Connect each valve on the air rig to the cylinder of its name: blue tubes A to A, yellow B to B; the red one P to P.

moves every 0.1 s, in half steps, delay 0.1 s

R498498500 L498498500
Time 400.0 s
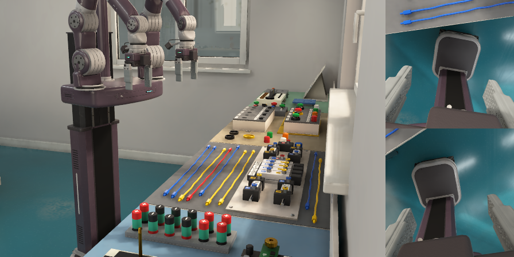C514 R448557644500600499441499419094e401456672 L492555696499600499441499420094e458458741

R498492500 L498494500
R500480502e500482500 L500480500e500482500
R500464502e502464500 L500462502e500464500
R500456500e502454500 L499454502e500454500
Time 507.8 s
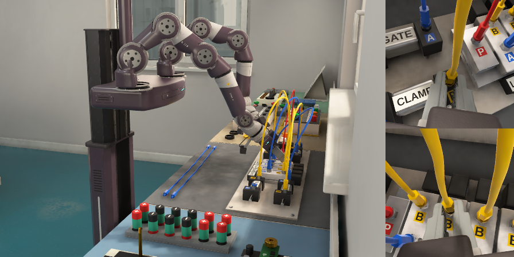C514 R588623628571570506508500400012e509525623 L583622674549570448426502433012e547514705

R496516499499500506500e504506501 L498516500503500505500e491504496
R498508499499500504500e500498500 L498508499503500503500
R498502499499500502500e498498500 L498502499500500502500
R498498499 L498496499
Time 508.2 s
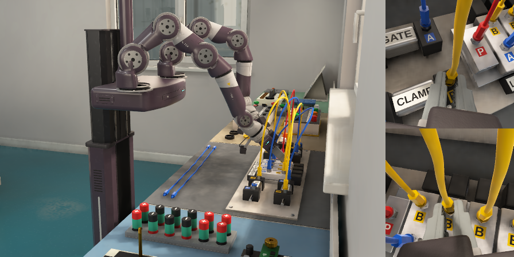C514 R587623628571570506508500400012e509524623 L583622674548570448426502433012e546514705

R498496499500500500500
hold
hold
R498496499500500500510 L500496498500500500510
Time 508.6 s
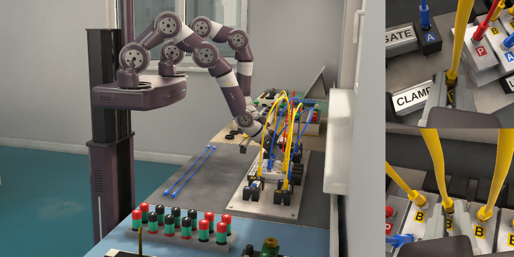C514 R587623628571571506508500400012e509524623 L583622674548571448426501433012e546513705

R498496499500500500509 L500496498500500500509
R494496499 L494496501
R477486497 L481484515
R455472494 L468470530
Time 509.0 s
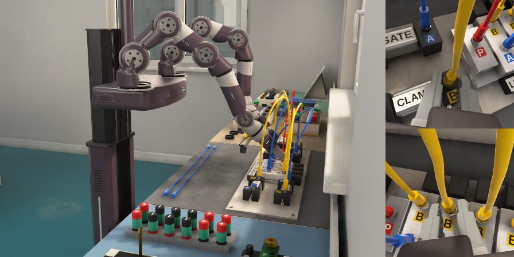C514 R587623628571571506508500400021e509523623 L583622674548571448426501433021e546512705

R440464492498498500500 L460462537505502503500
R436464491499496502500 L458464539512504505500
R448472490497492505500 L466472529521506509500
R461482491494490508500 L474482519530510513500
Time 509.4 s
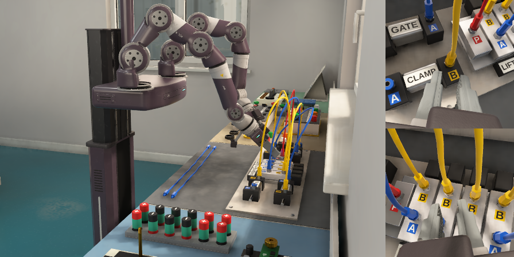C514 R577616627570571506510499400021e503513622 L575615681546573450425502434021e543504711

R465488490493488512500 L481488515535512516500
R465488490493488512500 L481490515535512516500
R462488489493486514500 L477490516533512517500
R458488488494486516500 L475488516533512517500
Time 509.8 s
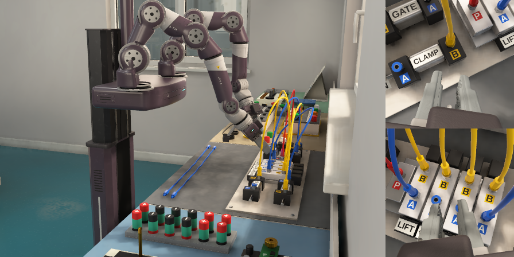C514 R569613625564576508518495402021e500507620 L571612685535587465419508441021e539493707

R455488484492486518500 L474490519535512516500
R454490480492486518500 L472494519533514517500
R451494477493484520500 L472496519533514517500
R449496475491482523500 L470498520533514517500
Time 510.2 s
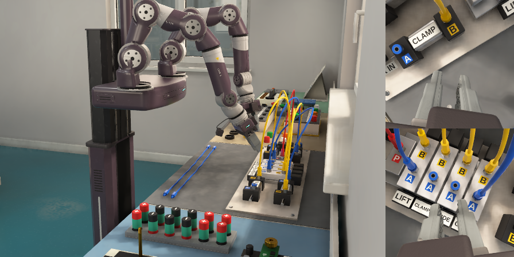C514 R560611622553584510529493404021e499499617 L566610689522596484413511451021e537487701

R441498471490482525500 L466498523533516517500
R437498468490482525500 L463500524533516517500
R432500465490480527500 L461502524530516515500
R427502460489478530500 L459504524530516515500
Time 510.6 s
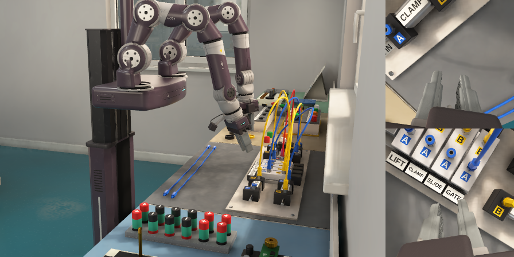C514 R548610617537592510542493410021e502492613 L559610694509599505407511464021e535486695

R426506458486478528500 L459506524530518513500
R426508458486478528500 L459506524528518514500
R426508458486478528500 L459506526526516512500
R426508458486478528500 L459508526523516511500
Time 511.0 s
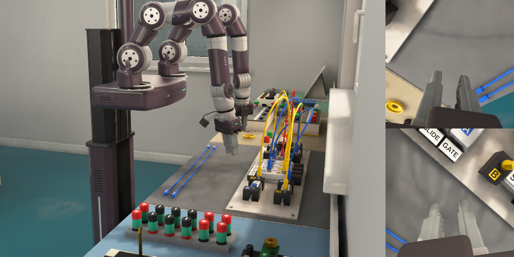C514 R533611608516598507557496418021e507486608 L551611699501597526403507478021e534488690

R426510458484476529500 L459508526523516509500
R424512459484476529500 L459508524523516509500
R427512462484476527500 L459510524520516507500
R429512464481476525500 L459510524520516507500
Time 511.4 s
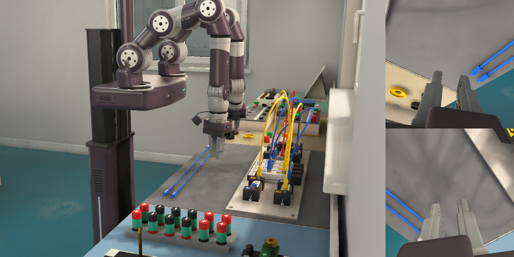C514 R518613600496600498571501429021e513486603 L543613705499591542400503491021e532493685

R430514466479476524500 L461510524518518506500
R432514467479476522500 L463510524517518504500
R437516470478474520500 L464512523517516504500
R440518472476474518500e518542522 L464514521515516503500
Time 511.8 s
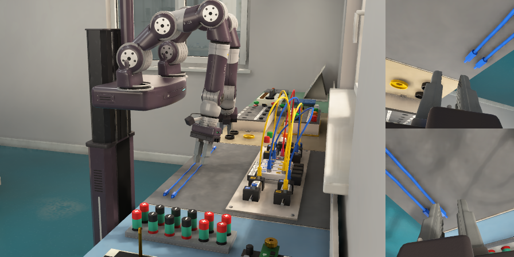C514 R504616592481597483581506442021e515490603 L535616710501584554400499504021e530498681

R444520474473476517500 L468518520515516501500
R450522479470478513500 L472520519512516499500
R456526482470478511500 L474524519512516497500
R461530483469478508500 L478526518512514497500
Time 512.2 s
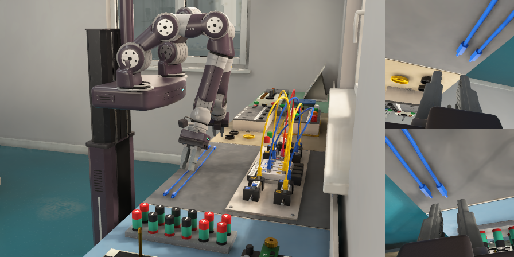C514 R492620587474589462590507456021e518500609 L528620714507578563401497515021e526506676

R470534485466480504500 L481530515509514496500
R474538488467482502500 L484534512509514494500
R482540492473488500500 L490538511505510495500
R486538493484492500500 L494536510503506497500
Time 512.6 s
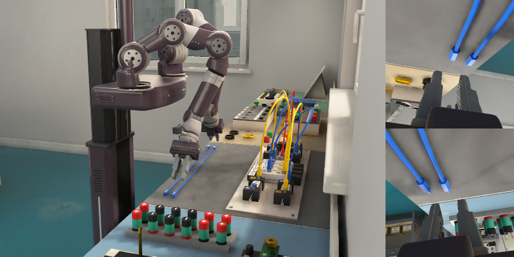C514 R486627584477576439595503468021e521518621 L524626718517572567403499525021e522516672

R493524496492496500500 L497522505e505528495
L498508500
hold
hold
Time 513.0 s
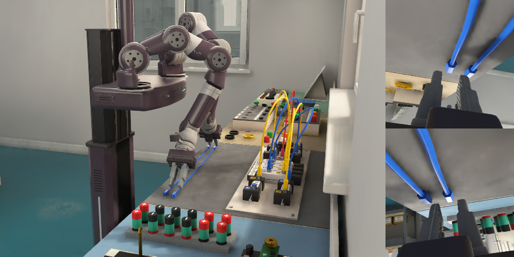C514 R484633583480570432596501472021e520527626 L524632719520571568404500528021e522523671

hold
hold
R496512491500500498500 L501512512
R491524482500498498500 L504526524500500498500
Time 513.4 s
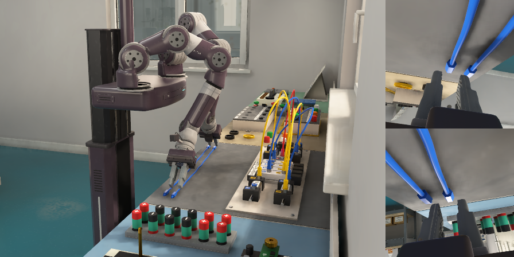C514 R484633583480571432596501472021e520527626 L524631719520571568404500528021e522523671

R491522482 L504524524
R495512487 L502514516
R496506493 L500506508
hold
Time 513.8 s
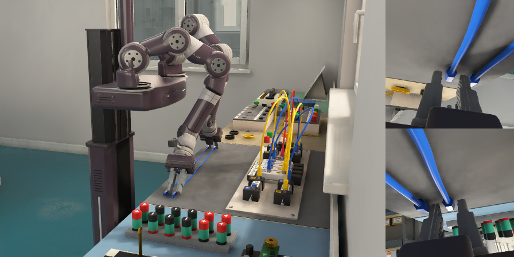C514 R483637579481571432596500472021e520532621 L525636723520571568404500528021e525528676

hold
R498500500500500498479 L498500500500500500479
hold
R500498500500500500500
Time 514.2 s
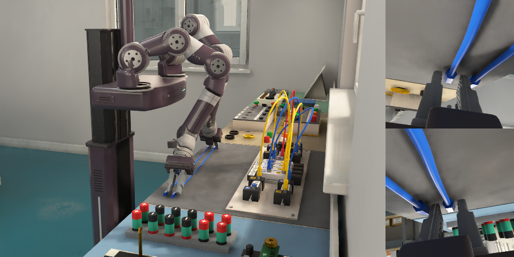C514 R483638579481571432596499472013e520533620 L525637724520571568404500528013e525528676

L500498500
R498496500502500500500 L500496500498500500500
R500482500509502502500 L500482498493498506500
R501468498519506502500 L499468494486494512500
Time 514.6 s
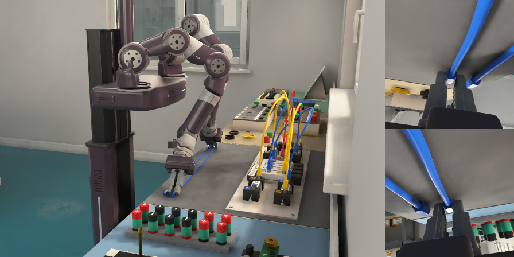C514 R483637579481571432596500473012e520532620 L525636724520571568404500528012e525528677

R503462495527512502500 L503460489479490515500
R505462495533514500500 L504462485473486517500
R509462494534516498500 L507464480469484518500
R509464494534518494500 L508464475469484516500
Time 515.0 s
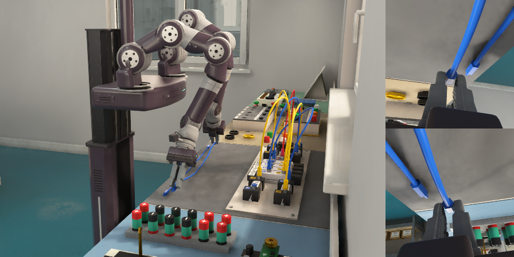C514 R484630578476582448594506467012e519517605 L526629721508582557403494522012e529513685

R513466493533520492500 L509466469469482510500
R515466492532522488500 L509468463469480508500
R518468491529522485500 L512468456468478504500
R520470491529522483500 L515470451467478502500
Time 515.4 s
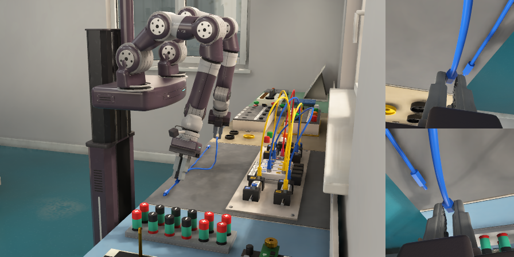C514 R487623576477593473589509455012e511500588 L528622715494593537401489511012e533499693

R522472490526522481500 L516472447467478498500
R524472490524524480500 L515476443466478496500
R527474491523524476500 L516478440468478494500
R527478491522522474500 L518478438467478492500
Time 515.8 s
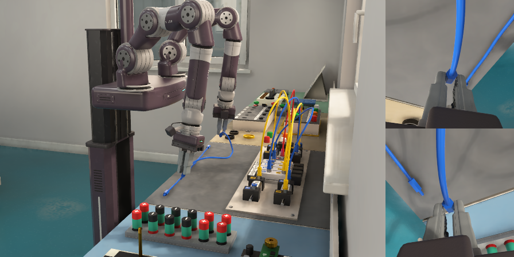C514 R492617574487599494582507443012e500490578 L532616703491599513400491498012e534490697

R528478489521522474500 L519478436469478489500
R530478487518522473500 L519480436468478487500
R530482480518522471500 L522484437468478487500
R531484476517520469500 L526484438468480485500
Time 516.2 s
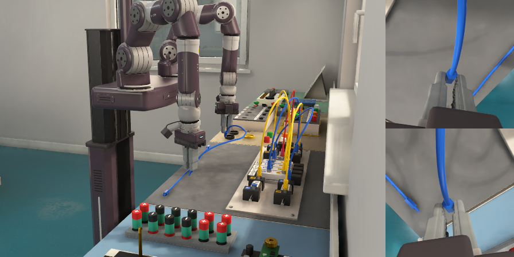C514 R498612572506599509572502431012e487486575 L536612690498599490401497484012e530485698

R533484474517520469500 L530486439468480485500
R535486473517520469500 L532488439470480485500
R535488475515520470500 L534490436469480483500
R538490478515520470500 L536492429469480483500
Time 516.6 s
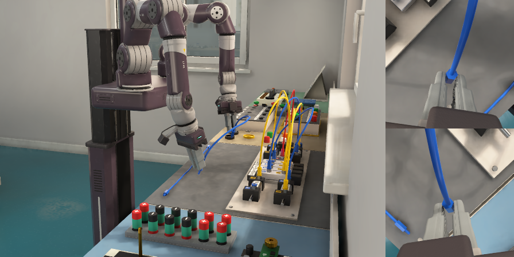C514 R505609566530594519561497421012e478488572 L542609677512594469405502470012e524486698

R546494487517520469500 L535496417467480483500
R555496497518520471500 L539498406467480483500
R563502505516520473500 L541504399470482487500
R571508514515520476500 L545508396474484488500
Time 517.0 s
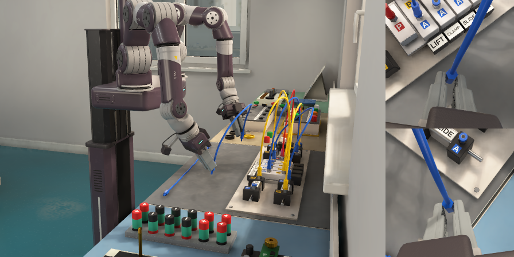C514 R515608563552582524547495412012e475494568 L550608660528583452411504455012e521492693

R579514520514518482500 L549514397478484493500
R584516523513516486500 L554520402481484496500
R586520522508510492500 L556524410
R581522521 L555524423496496499500
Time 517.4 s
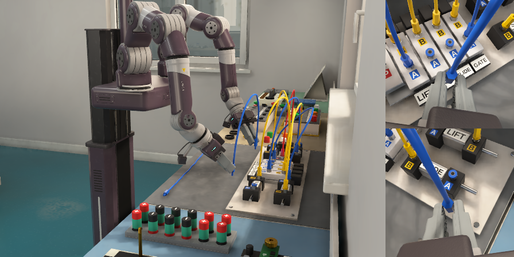C514 R532611565565572524535499406012e482503569 L561610638539572443417501445012e523502681

R571520520 L547522439
R556516517500500500500 L535518458
R530510513 L517510477
R508502506 L502504493
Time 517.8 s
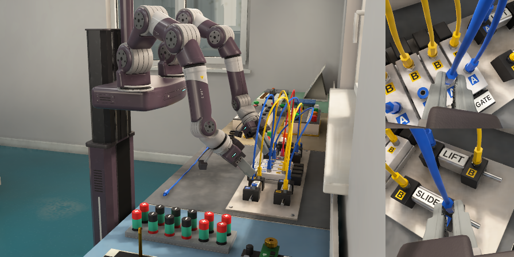C514 R547615568567571524534500406012e491509572 L572615624540571442418500443012e526510674

hold
hold
hold
hold
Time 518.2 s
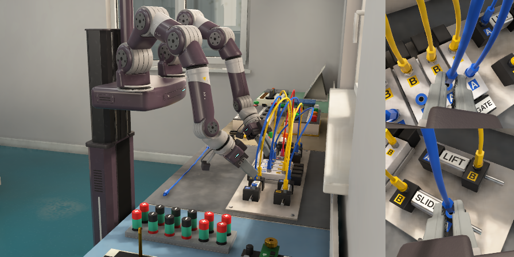C514 R548616568567570524533500406012e492510573 L572615623540571442418500443012e526511673

R501498504e494506510 Le496508507
L499500504
R499496504
hold
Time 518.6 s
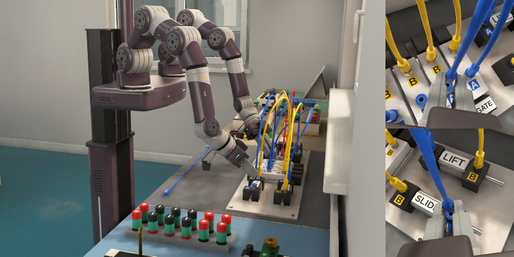C514 R548616568567571524534500406012e491511574 L573616623540571442418500443012e526511674

hold
hold
hold
hold
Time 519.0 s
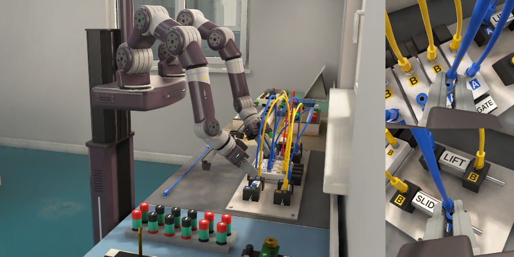C514 R549616569567571524534500406012e491510574 L573616623540571442418500443012e526512674

hold
hold
R495506503 L497504503498500499500
R493512504 L493512504
R495512503 L495514503
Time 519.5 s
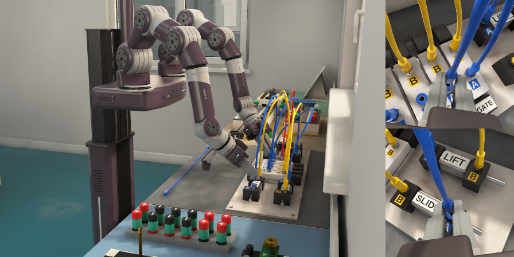C514 R548616569567571524534500406012e491511574 L572616623540571442418500443012e526512674

R497510503 L498510500
R499512502 L498512500
R499514502 L499514502
R499516502499500502500 L499514502
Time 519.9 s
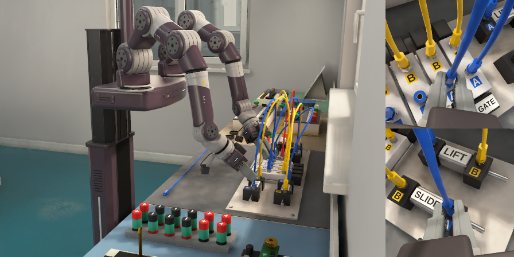C514 R548619569567571524534500406012e491513573 L572619623540570442418500443012e526515673

R499518502499500504500 L497518503502500501500
R497522503499500506500 L497524505505500503500
R494524501 L497526505
R499526502 L497526503505500505500
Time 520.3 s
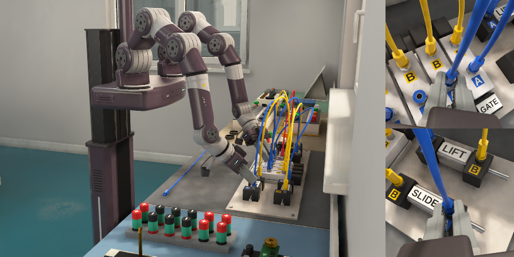C514 R548621569567571524534500406012e492516573 L572621623541570441418501443012e527517673

R501526504498500509500 L498528500
R499524502 L497528503
R496522501 L496528507508500506500
R497522503 L497528505
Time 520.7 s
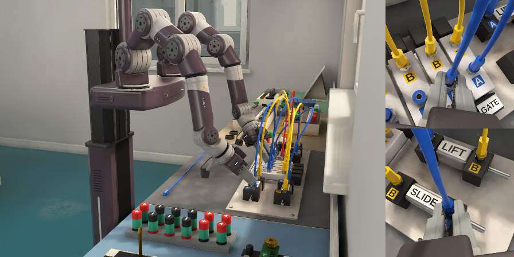C514 R548622569567571523534499406012e492517573 L572622623542569441418501443012e527518673

R499522504498502509500 L497528503
R499524502 L497528503
R499522502
R499516502501500506500 L497520503
